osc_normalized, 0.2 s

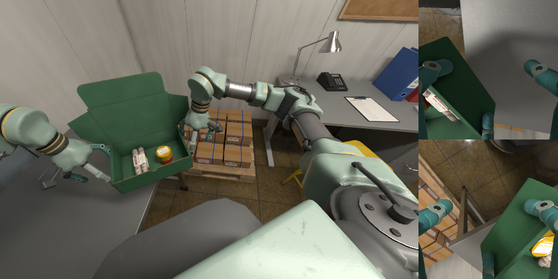R 486 -146 193, -1 21 -98, 0 98 21, 103, tips 0 -59 146, 51 30 147, -52 30 146. L 488 190 195, 0 -21 -98, 0 98 -21, 103, tips 0 60 147, 52 -30 147, -52 -30 147. Base. Camera 99 -33 648, 60 -28 -75, -42 -91 0

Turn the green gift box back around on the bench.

[0.000, -0.002, 0.000, 0.000, 0.000, 0.000, -0.59, 0.000, 0.000, 0.000, 0.000, 0.000, 0.000, 0.000, 0.000, 0.000, 0.000, -0.002, 0.000, 0.000, 0.000, 0.000, -0.68, 0.000, 0.000, 0.000, 0.000, 0.000, 0.000, 0.000, 0.000, 0.000, 0.034, -0.037, 0.043]
